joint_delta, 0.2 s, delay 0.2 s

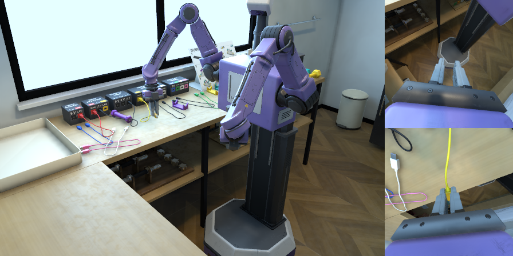R joints 170 20 -36 130 12 -40 -106, 329 -411 99, 5 20 -98, -97 26 0, 13. L joints 153 -8 -8 111 65 -100 51, 373 173 185, -49 -46 -74, -70 72 1, 24. Torso joints 682. Base. Camera 1193 913 801, -58 -68 -45, -77 64 0

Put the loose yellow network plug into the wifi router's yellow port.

R501499500500500498501487 L401531608485663584563500 B500500500
